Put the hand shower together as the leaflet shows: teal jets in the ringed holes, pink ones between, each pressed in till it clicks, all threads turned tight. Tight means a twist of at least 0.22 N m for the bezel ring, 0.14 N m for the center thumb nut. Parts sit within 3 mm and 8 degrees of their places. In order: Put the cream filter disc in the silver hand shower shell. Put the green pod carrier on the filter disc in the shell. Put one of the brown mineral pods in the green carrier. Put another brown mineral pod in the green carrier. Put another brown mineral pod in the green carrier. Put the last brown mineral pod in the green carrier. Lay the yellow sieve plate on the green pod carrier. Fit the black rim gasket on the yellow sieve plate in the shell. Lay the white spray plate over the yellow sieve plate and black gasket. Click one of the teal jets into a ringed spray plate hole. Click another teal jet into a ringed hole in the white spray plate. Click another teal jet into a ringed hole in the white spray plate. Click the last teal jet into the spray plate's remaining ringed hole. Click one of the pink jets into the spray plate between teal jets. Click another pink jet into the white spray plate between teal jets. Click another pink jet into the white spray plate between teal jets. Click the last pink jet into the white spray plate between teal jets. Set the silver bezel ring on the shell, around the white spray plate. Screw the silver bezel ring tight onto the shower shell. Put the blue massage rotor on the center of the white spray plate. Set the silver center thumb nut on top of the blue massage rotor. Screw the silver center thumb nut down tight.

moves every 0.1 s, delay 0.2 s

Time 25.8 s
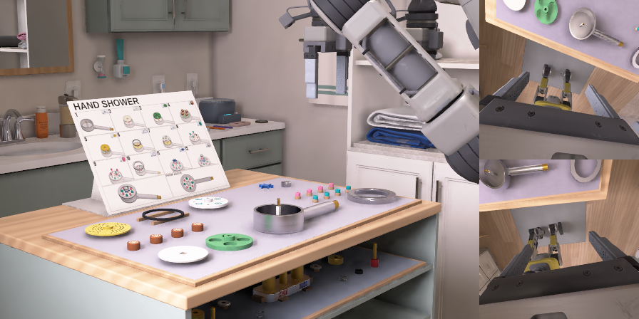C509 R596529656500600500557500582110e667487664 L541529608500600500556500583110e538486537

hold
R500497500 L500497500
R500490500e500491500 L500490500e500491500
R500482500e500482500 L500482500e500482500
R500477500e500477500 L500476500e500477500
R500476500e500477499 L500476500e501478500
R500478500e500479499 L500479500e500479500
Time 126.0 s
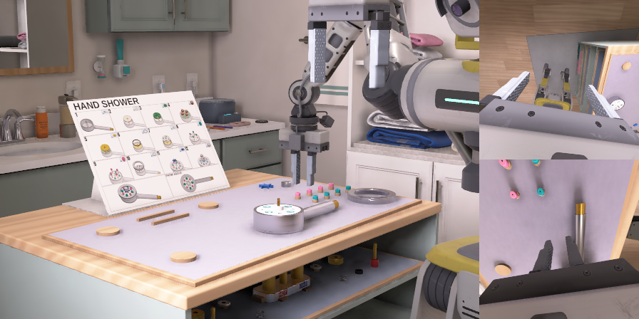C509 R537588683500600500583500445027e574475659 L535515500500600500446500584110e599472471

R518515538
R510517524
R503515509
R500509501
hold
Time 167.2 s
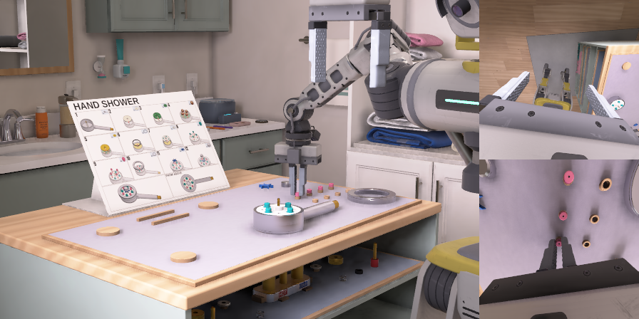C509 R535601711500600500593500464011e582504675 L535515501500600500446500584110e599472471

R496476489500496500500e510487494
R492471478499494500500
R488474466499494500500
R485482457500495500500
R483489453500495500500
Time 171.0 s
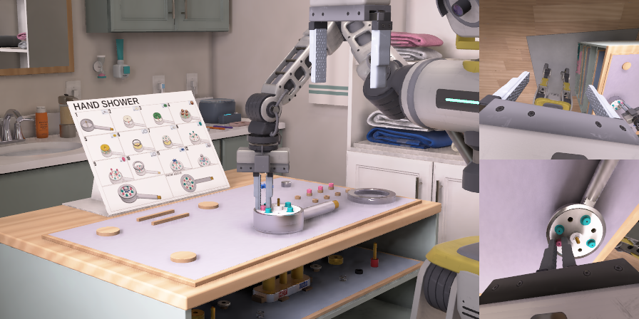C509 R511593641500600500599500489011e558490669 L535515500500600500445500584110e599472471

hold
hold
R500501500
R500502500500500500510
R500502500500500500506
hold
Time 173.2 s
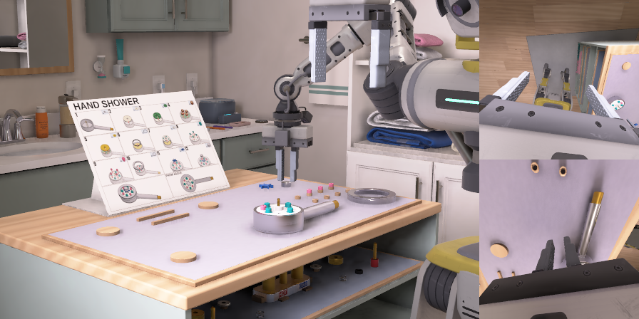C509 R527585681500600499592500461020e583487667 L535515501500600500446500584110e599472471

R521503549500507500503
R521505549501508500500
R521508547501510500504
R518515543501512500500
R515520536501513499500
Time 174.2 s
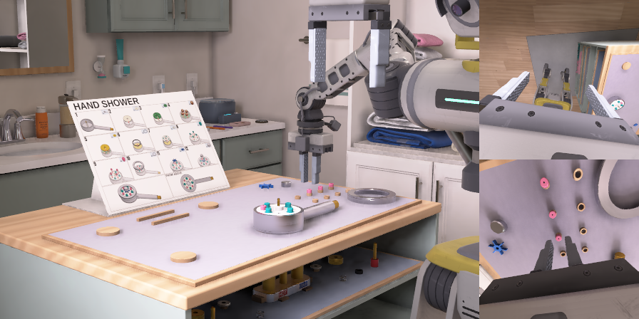C509 R544596720500600499575499434024e586504674 L535515501500600500446500584110e599472471

hold
R500503500
R499507500
R499509500
R500509501
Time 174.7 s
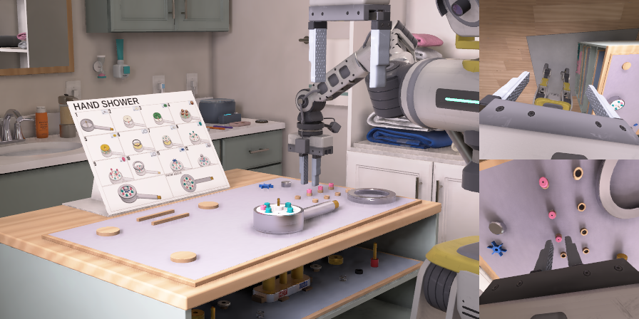C509 R544597720500600500575500434024e586505675 L535515501500600500446500584110e599472471

R500508501
R500506500
R500504500
hold
hold
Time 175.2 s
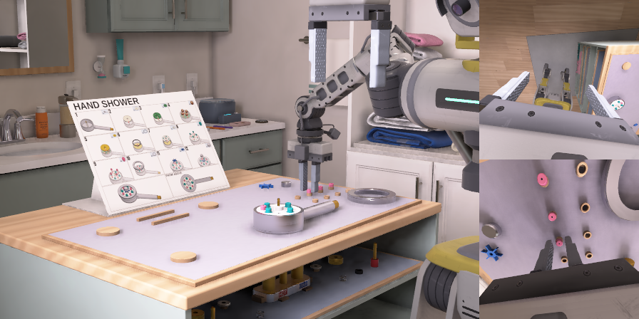C509 R544601720500600500575500434024e585507676 L535515501500600500446500584110e599472471

R500500500500500500476
hold
hold
hold
hold
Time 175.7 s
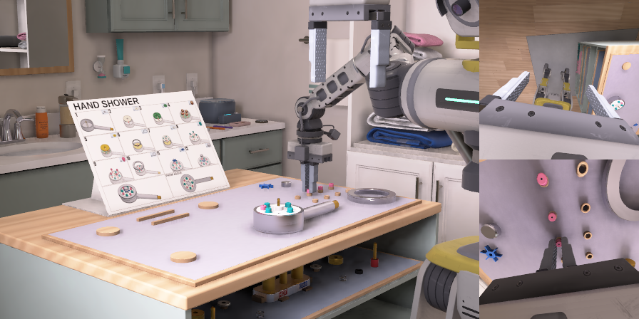C509 R544601720500600500575500434011e585508676 L535515501500600500446500584110e599472471

hold
R500493499500501500500
R499485497500503500500
R496476488500509500500
R492471477500514501500
R487475465500515501500
R484482457500513500500
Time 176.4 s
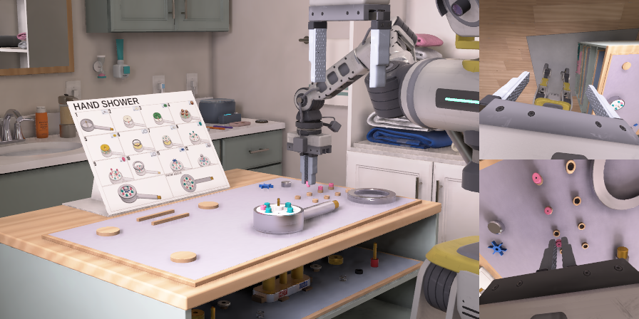C509 R542594717500600500569500427011e586503674 L535515501500600500446500584110e599472471

R483489453499511500500
R483494451499510500500
R482497451499510500500e488480489
R482498451500509500500e485482490
R482499451500509500500
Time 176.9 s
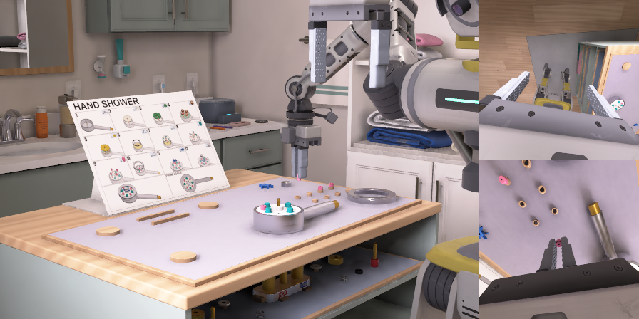C509 R534586693500600500551500414011e583486667 L535515501500600500446500584110e599472471

R482500450499510500500
R482501450499511500500
R483500451499511500500
R484500453500511500500
R485501458500510501500
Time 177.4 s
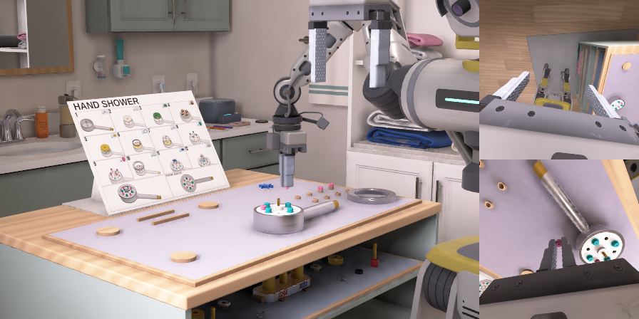C509 R525586666500600500534500406011e572476661 L535515501500600500446500584110e599472471

R489505471499507501500
R494508485499505500500
R498506495
R499502499
hold
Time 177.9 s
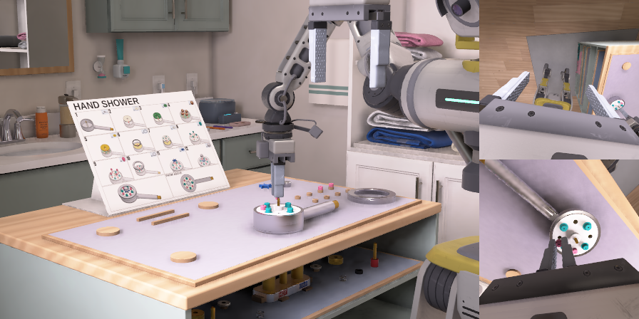C509 R519588650500600500521500402011e558472655 L535515501500600500446500584110e599472471

hold
R500504500
R500507500
R500508500
R500508500
R500509501
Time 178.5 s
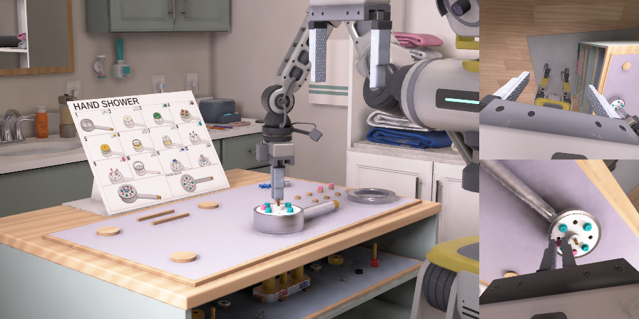C509 R519590650500600500521500402011e556473655 L535515501500600500446500584110e599472471

R500510500
R501510500
R500511500
hold
hold
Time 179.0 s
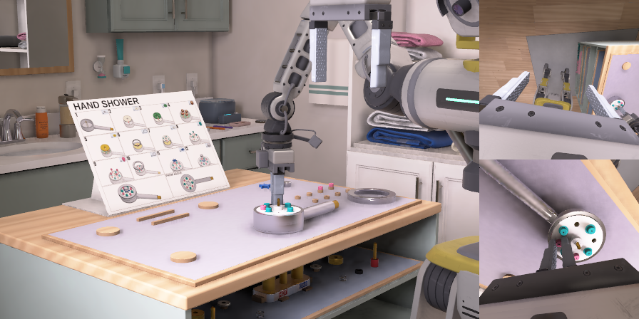C509 R519593650500600500521500402011e552475655 L535515500500600500446500584110e599472471

R501507500
R501503500
R500500500
R500497500500500500500
R500496500
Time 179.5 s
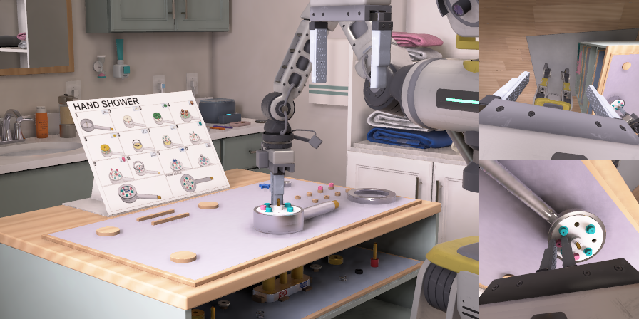C509 R519593650500600500521500402011e552475655 L535515500500600500445500584110e599472471

hold
hold
hold
R500502500
R500504500500500500510
R500503500500500500506
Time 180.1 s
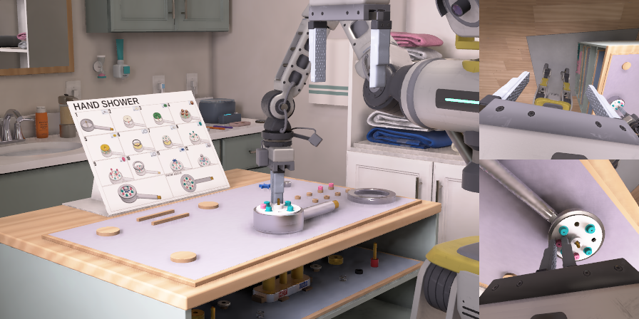C509 R519592650500600500521500402011e553474655 L535515501500600500446500584110e599472471

hold
hold
hold
hold
R500494500
R501487503
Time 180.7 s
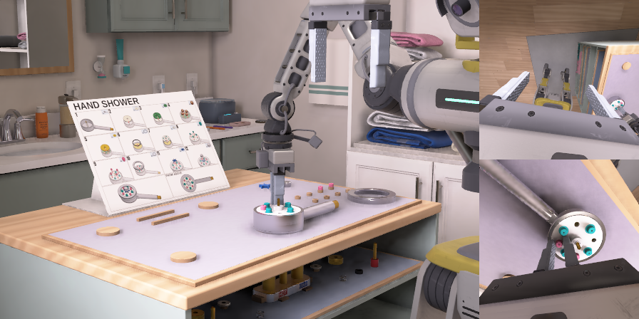C509 R519593650500600500521500402017e552475655 L535515501500600500446500584110e599472471

R507486515
R513488529
R517494540
R520498546500500500503
R521500548
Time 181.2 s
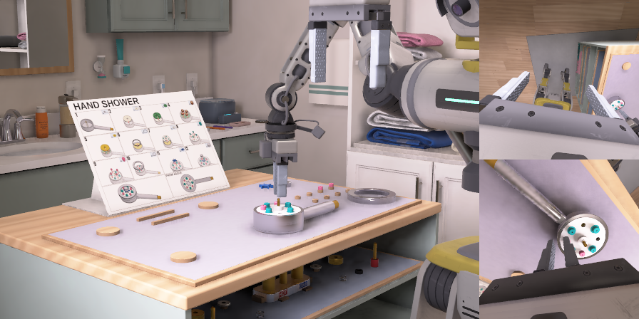C509 R522588656500600500521500402017e562473657 L535515500500600500446500584110e599472471

R521500549
R521500549
R521500548
R520500548
R520500548e518520510
